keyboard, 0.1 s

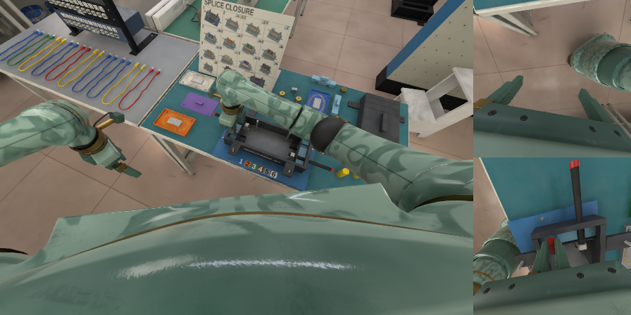R -15 527 357, 0 100 1, 40 -1 92, 12. L -354 468 191, 1 100 0, 72 -1 -69, 110. Base. Camera 614, 0 92 40, 100 0 0

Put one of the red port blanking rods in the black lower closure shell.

R> d1 r1 s1 x12
